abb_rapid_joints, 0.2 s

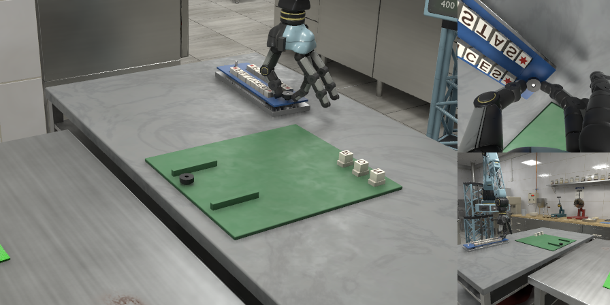R joints 46 41 10 126 -23 14 -120, 467 -310 55, 2 0 -100, -24 97 0, 24, tips 0 -25 176, 30 111 167, 0 22 178, -30 111 168. Torso joints 654. Camera 1883 733 702, -68 -60 -42, -66 75 2
MoveAbsJ [46.2,40.6,9.8,125.9,-23.5,14.5,-120.1], vmax, fine, tool0;
g_MoveTo 23.8;
Set_thumb [0.0,-25.3,175.7];
Set_index [30.3,111.4,167.4];
Set_middle [0.0,21.8,177.8];
Set_ring [-30.3,111.2,167.7];
Set_torso [654.4];

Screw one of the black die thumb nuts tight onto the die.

MoveAbsJ [41.8,40.3,4.8,126.0,-12.0,13.8,-102.7], vmax, fine, tool0;
g_MoveTo 8.4;
Set_thumb [0.0,-15.8,172.7];
Set_index [30.3,103.4,172.3];
Set_middle [0.0,8.7,172.8];
Set_ring [-30.3,103.1,172.7];
